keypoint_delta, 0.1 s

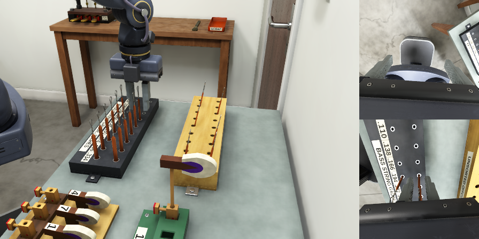R -98 348 681, 0 100 0, 98 0 -18, 24. L -317 132 962, 0 100 0, 63 0 -78, 110. Camera 417, 0 50 87, 100 0 0

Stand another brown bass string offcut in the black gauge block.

R500485500 L500500500500500500500500500
